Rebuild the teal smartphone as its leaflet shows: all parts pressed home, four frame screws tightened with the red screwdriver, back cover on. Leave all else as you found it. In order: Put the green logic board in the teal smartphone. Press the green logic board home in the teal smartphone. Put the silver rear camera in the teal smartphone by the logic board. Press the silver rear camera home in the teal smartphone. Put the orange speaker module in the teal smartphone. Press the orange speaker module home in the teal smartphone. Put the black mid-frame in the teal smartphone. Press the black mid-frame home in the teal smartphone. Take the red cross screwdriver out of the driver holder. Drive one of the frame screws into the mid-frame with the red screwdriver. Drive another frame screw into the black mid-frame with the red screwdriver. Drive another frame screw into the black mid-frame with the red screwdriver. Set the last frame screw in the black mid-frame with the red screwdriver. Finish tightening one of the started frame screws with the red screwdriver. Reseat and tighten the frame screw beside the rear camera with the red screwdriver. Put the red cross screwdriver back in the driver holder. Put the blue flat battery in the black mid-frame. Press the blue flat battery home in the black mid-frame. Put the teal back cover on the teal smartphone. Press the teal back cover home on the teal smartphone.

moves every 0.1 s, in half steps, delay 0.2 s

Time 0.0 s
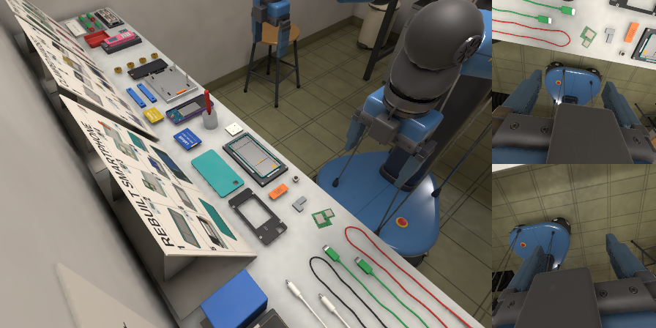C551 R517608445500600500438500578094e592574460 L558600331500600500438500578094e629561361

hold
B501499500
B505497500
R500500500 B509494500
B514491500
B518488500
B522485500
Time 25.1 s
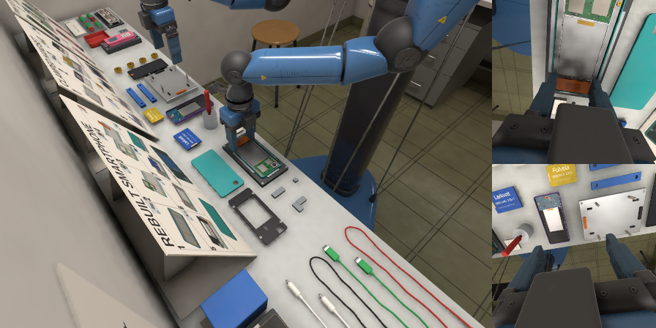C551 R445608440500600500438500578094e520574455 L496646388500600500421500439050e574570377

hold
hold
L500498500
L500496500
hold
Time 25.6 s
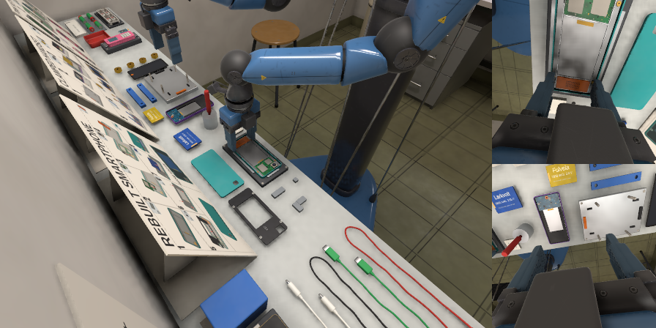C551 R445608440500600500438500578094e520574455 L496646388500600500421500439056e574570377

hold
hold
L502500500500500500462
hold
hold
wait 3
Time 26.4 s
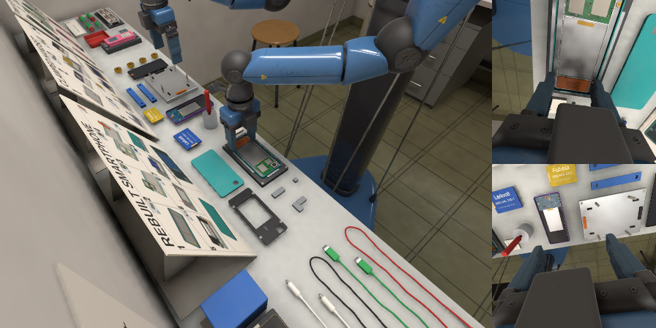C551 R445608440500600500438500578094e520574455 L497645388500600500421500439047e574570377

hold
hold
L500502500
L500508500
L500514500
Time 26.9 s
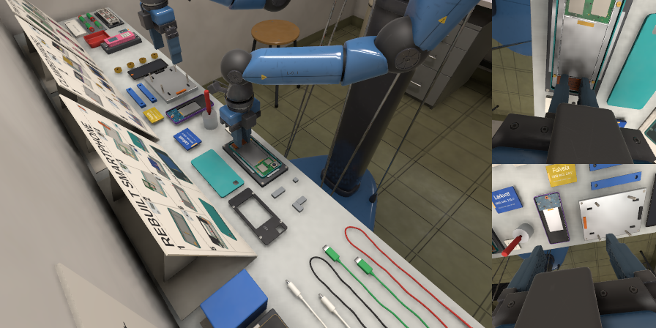C551 R445608440500600500438500578094e520574455 L497646388500600500421500439018e574570377

L500516500
L502516500
hold
hold
L503496497500500500540
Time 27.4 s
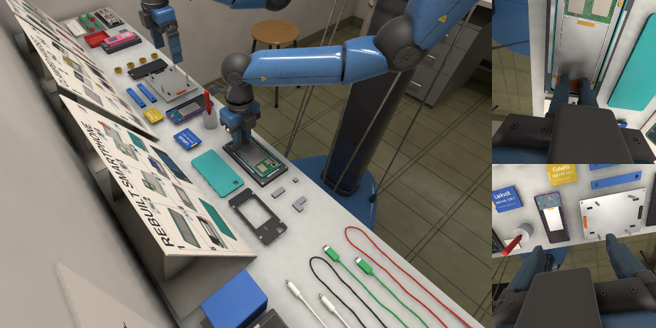C551 R446608440500600500438500578094e520574455 L496647389500600500421500439018e573570378

L503478486500500500540
L506464456502500500540
L514462427502500500540
L518474410500500500540
L518484401498500500530
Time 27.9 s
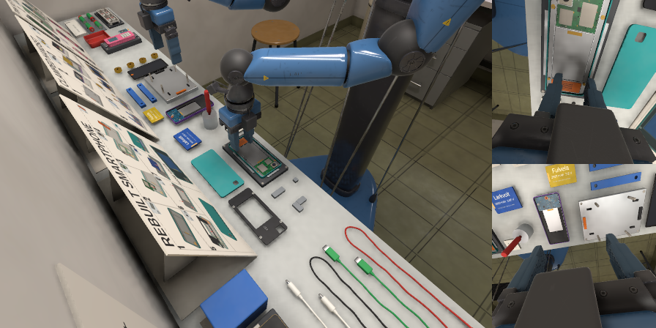C551 R445608440500600500438500578094e520574455 L498640377500600501421500439057e577572375

L517492397
L517494397500498500500
L516494399
L516494401
L514496411
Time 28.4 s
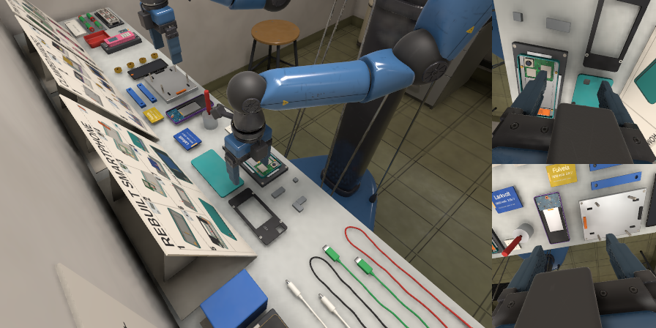C551 R445608440500600500438500578094e520574455 L503638349500600501421500438080e580572369

L512500427
L509506449
L505510468
L501508486
hold
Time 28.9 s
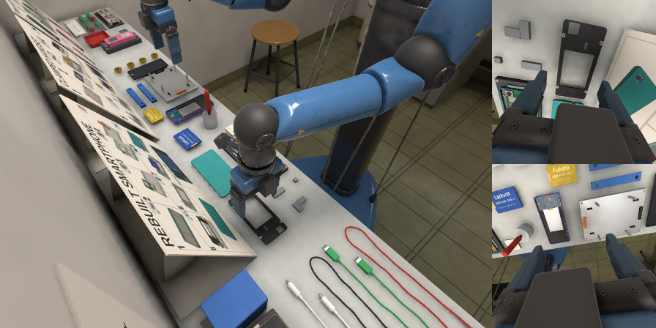C551 R445608440500600500438500578094e520574455 L505639334500600501421500438080e579571364

hold
hold
L502512500
L502524498
L502532498
L502534500
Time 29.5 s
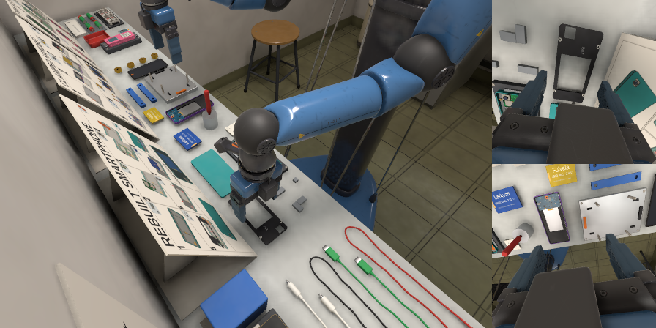C551 R445608440500600500438500578094e520574455 L505642334500600500421500438080e578571364

L502530500
L502520500
L500510500
hold
hold
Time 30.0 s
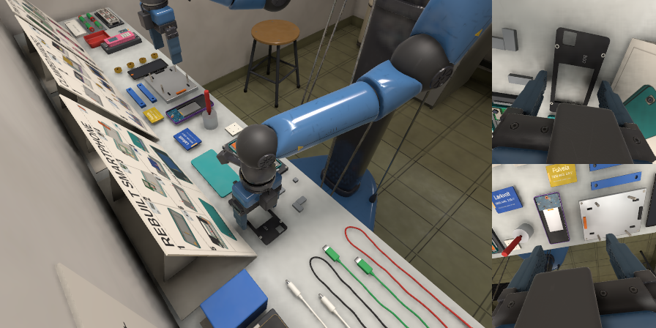C551 R445608440500600500438500578094e520574455 L505649333500600500422500438080e577571363

hold
L502500500500500500482
hold
hold
hold
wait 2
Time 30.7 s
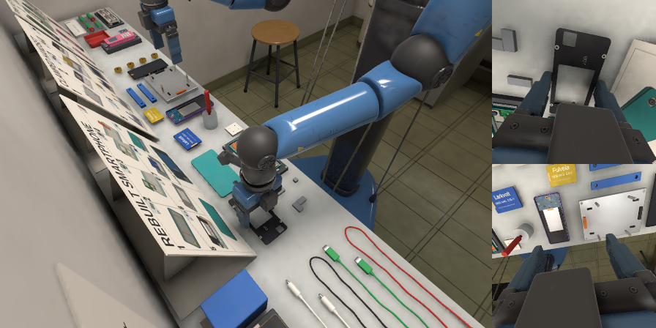C551 R445608440500600500438500578094e520574455 L505649333500600500422500438066e577571363

L500488502500500500495
L499472506
L494462525
L486464554
L479472575
L476484589
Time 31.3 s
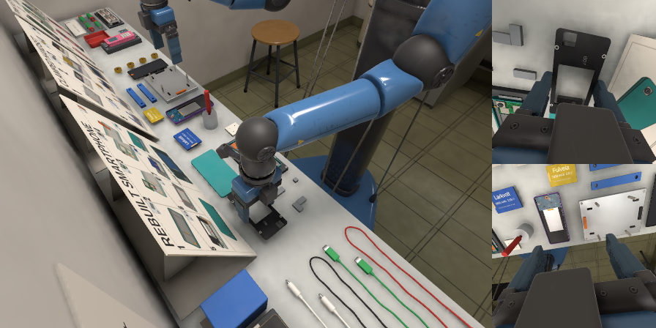C551 R445608440500600500438500578094e520574455 L504642340500600500422500438065e579572366

L477494595
L477498595
L477498585
L480500573
L485502558
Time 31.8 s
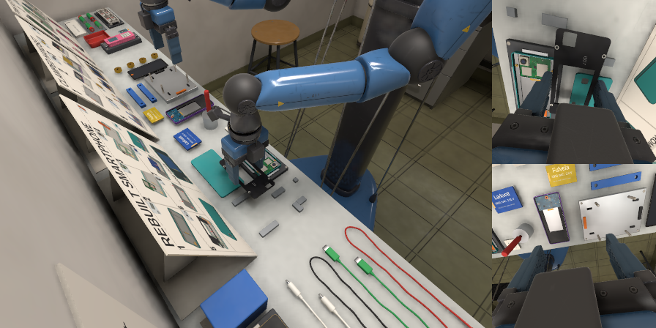C551 R445608440500600500438500578094e520574455 L498640362500600500421500438065e577571371

L491502539
L495504521
L498502510
hold
hold
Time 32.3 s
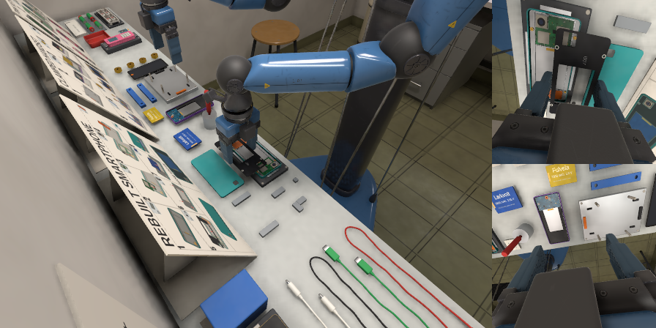C551 R445608440500600500438500578094e520574455 L495640374500600500422500438065e575571374

hold
L514502503498500502500
L526504510497500503500
L536508514497502505500
L540512515494502507500
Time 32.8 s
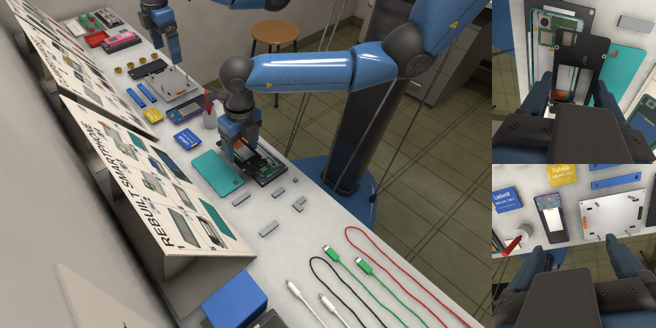C551 R445608440500600500438500578094e520574455 L499641376498600499421498438065e578572374

L530516511497500505500
L517518506499500504500
L506514501
L502510500
hold
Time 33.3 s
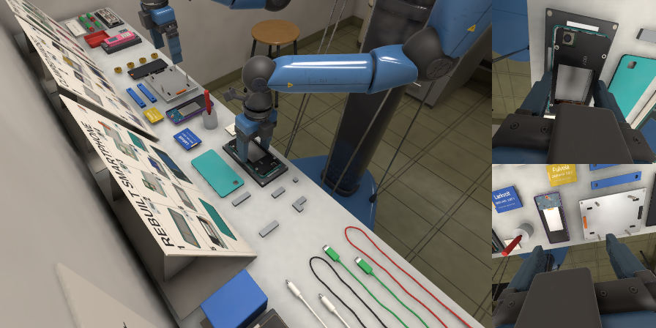C551 R445608440500600500438500578094e520574455 L505645377494600497421494439065e587574374

L502502502500500500500
L502502502502500500500
L502502500503500497500
L502502500506500493500
L500502500506500493500
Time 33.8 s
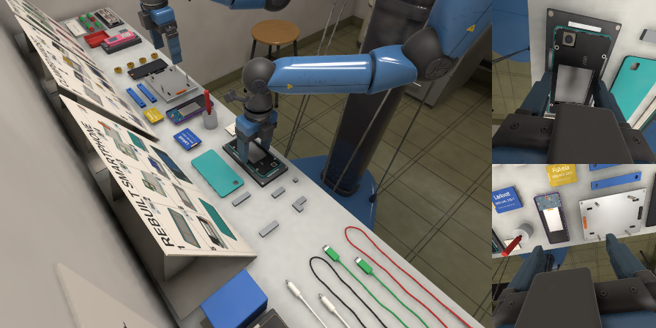C551 R445608440500600500438500578094e520574455 L505645378496600497421495439065e586574374

L500500500503500495500
hold
hold
hold
L500500500500500502510
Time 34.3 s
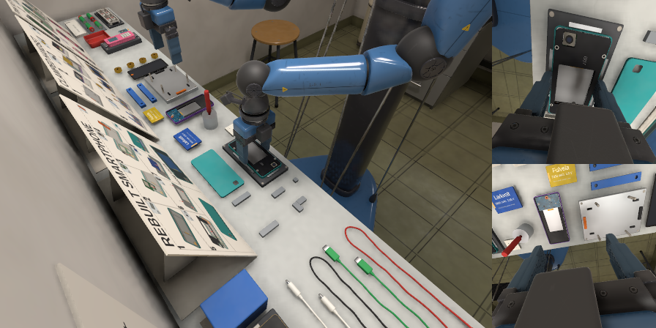C551 R445608440500600500438500578094e520574455 L505646378500600500421500439065e584573374

L500500500500500500506
hold
hold
hold
hold
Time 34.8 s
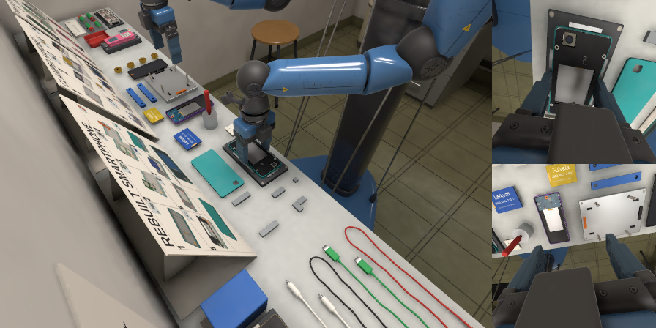C551 R445608440500600500438500578094e520574455 L505646378500600500421500439071e584573374

L500498500
L500494500
L500494500
hold
hold
L500498500500500500472
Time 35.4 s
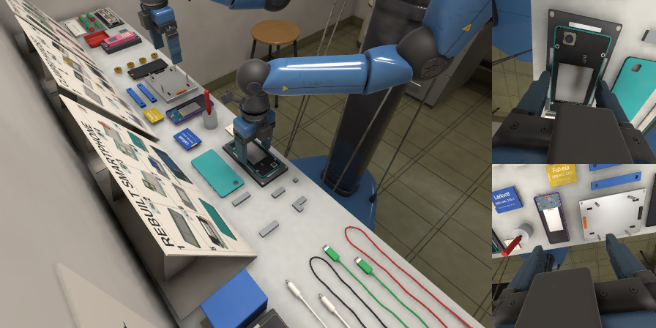C551 R445608440500600500438500578094e520574455 L505645378500600500421500439071e584573374

hold
hold
hold
hold
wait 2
L502500500
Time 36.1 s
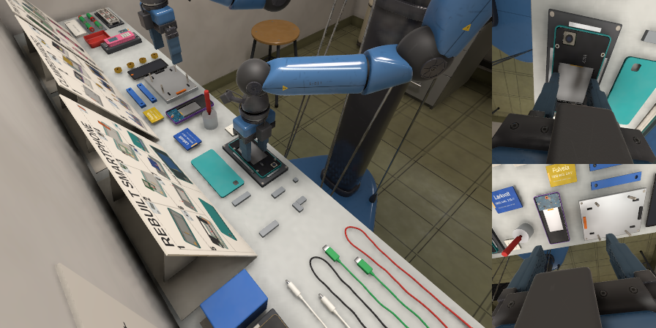C551 R445608440500600500438500578094e520574455 L505645378500600500421500439043e584573374

L502504500
L500510500
L500512500
L500514500
L500520500
L500526500
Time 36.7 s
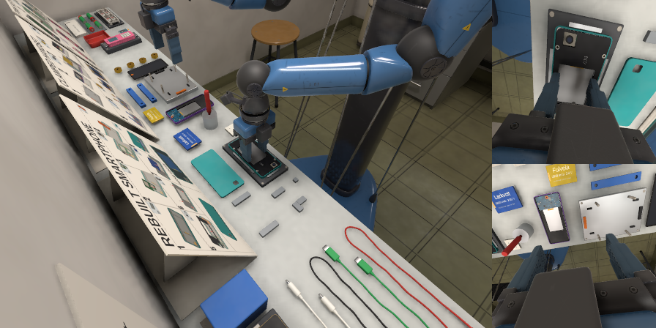C551 R446608440500600500438500578094e520574455 L505646378500600500421500439043e584573374

L502528500
hold
hold
R512506484500488500460 L503506497
R530510468500472500460 L508486490
R550514452500452500460 L526466465
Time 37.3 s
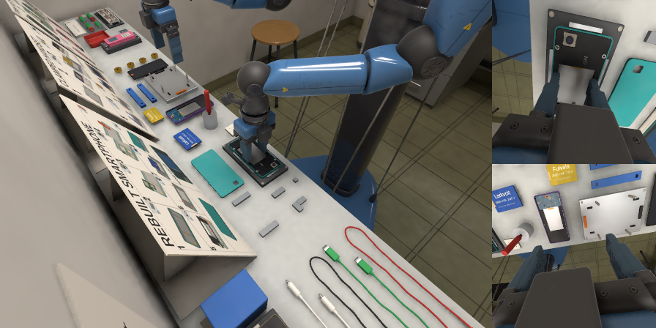C551 R447609439500600500435500576094e521574455 L505646378500600500421500439043e584573374

R566518441500432500500 L542456440
R576518435500420500460 L556464424
R578518435500416500465 L564476416
R566520441498426500500 L562484413
R554520449498440498500 L560488413
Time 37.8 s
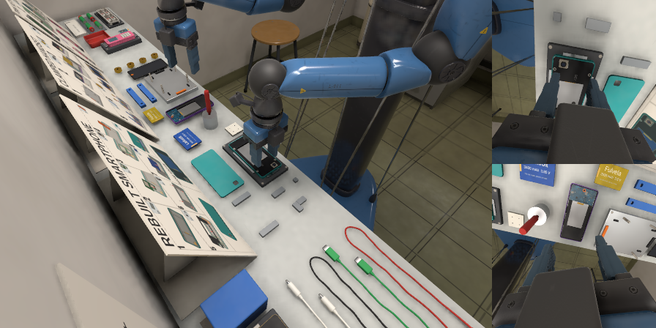C551 R462613425500600501404499530050e533575457 L515638364499600501421500439043e596575373

R541514462498460498500 L558488413
R528508475498476500500 L560486413
R515504487500490500500 L563486411
L563488411
L563488411
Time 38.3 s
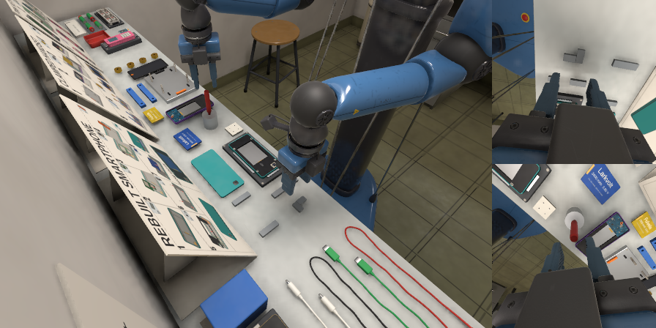C551 R474617414500600500401500487036e537575460 L531634340499600501421500439043e604575375

L563486411
L560486413
L558486414
L554488422
L548490433
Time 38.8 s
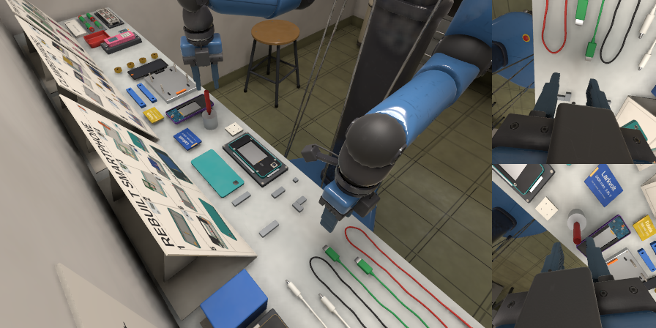C551 R474617414500600500401500487036e537575460 L548631316499600501421500439043e602575374

L536492451
L524494466
L512496484
L503498495
hold
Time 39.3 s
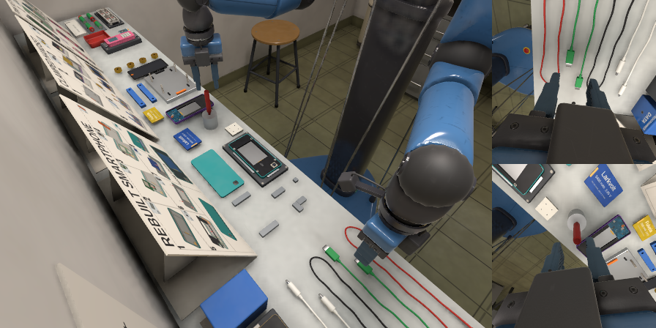C551 R474617414500600500401500488036e537575460 L558629302499600501421500438043e599575370

hold
R495520497
R491540494
R493556496
R498564500498500500500
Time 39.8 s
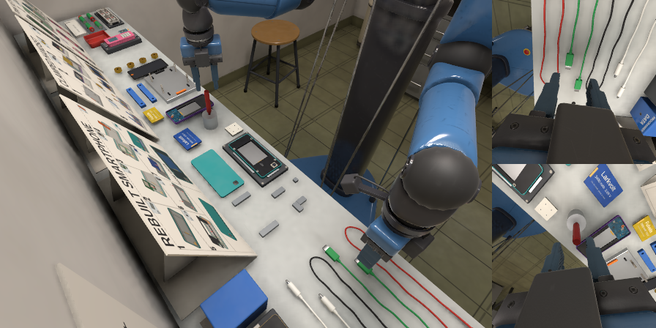C551 R474620413500600501401500487036e537575459 L558629301500600500421500439043e599575370

R500554500
R500536500
R500516500
hold
R500500500
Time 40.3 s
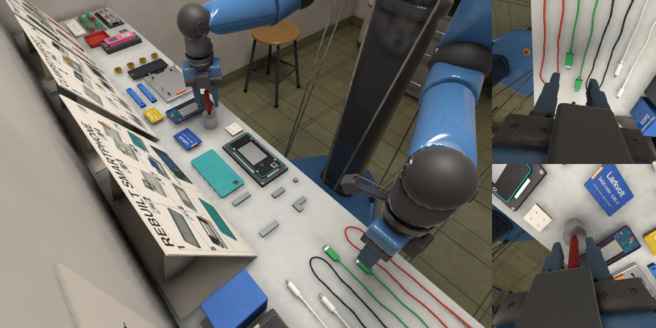C551 R473633413501600500401501487036e537575460 L558629302500600500421500439043e599575370

hold
R500500500500500500464
hold
hold
hold
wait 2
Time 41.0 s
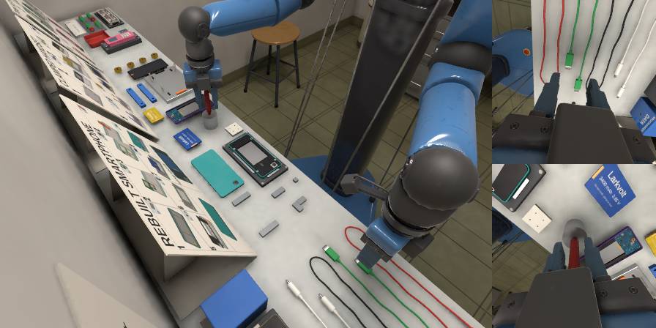C551 R473634413500600500401500487018e537575460 L558629301500600500421500439043e599575370

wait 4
R504498501
hold
hold
R504480501
R504458501
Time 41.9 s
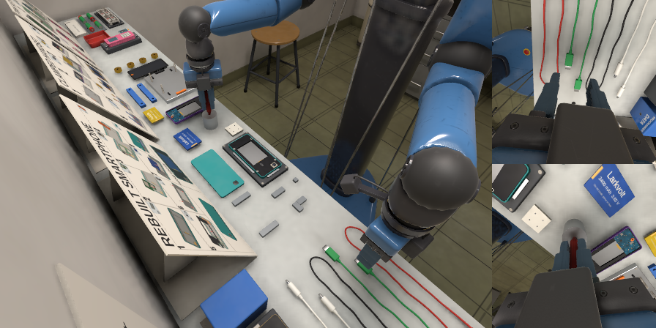C551 R473633413500600500401500488013e538575460 L558629301500600500421500439043e599575370

R502448500
R504448499500496500500
R518464494500474500500
R533486489500452500500
R536500487500436500500
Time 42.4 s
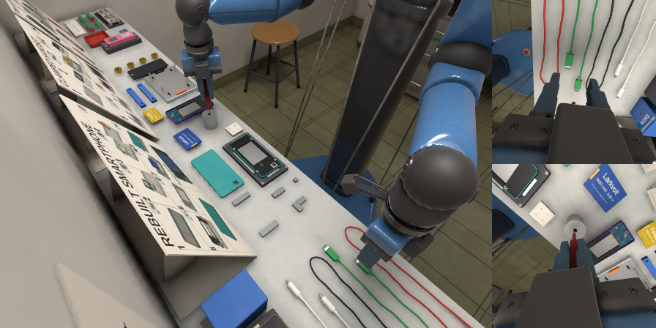C551 R474622413500600499401500484013e538575460 L558629301500600500421500439043e599575370

R536504487500426500500
R536506487500422500500
R534508487500422500500
R536512487500424500500
R536516487500430500500
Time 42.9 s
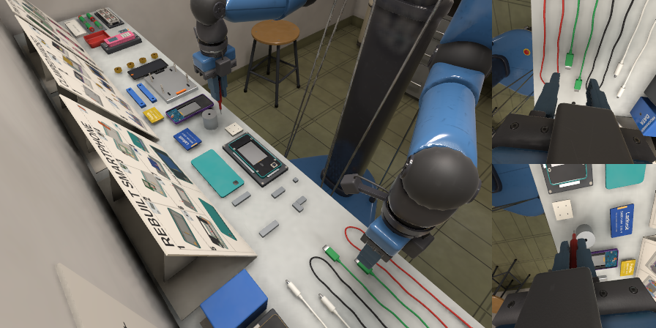C551 R484623409500600500432500426013e541574464 L558629301500600500421500439043e599575370

R527518490500452500500
R515518495500476498500
R506512499
R502504498498498500500
hold
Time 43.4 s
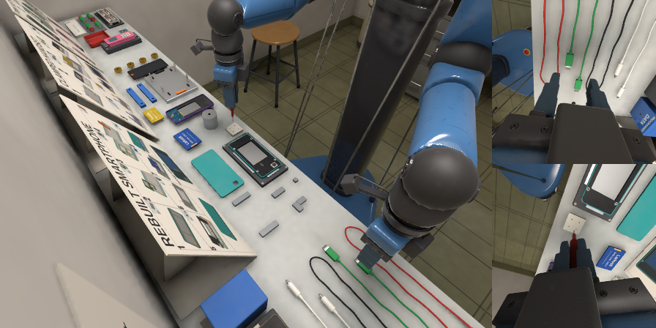C551 R491627406500600501472501404013e542574467 L558629301500600500421500439043e599575370

hold
hold
hold
R498510491
R496522483
R495524485
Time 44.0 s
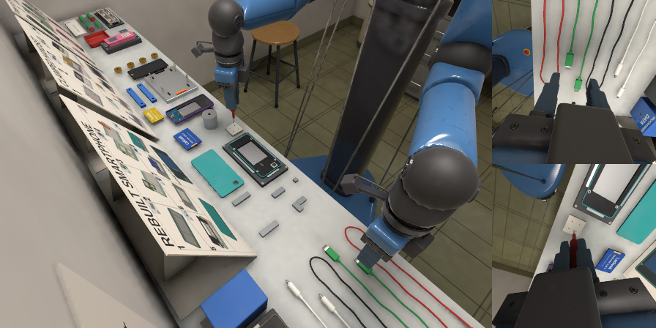C551 R490629405500600500472500404013e542574467 L558629302500600500421500439043e599575370

R498520491
R501512496
hold
hold
hold
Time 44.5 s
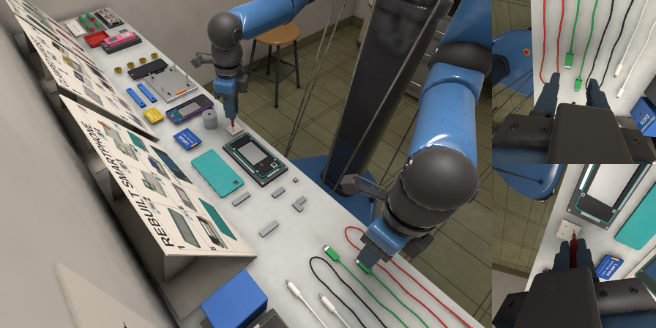C551 R490633403500600500472500404013e541574465 L558629301500600500421500439043e599575370

hold
R502478498500498500500
R507458495500490500500
R518460485500458500500
R528472477500426500500
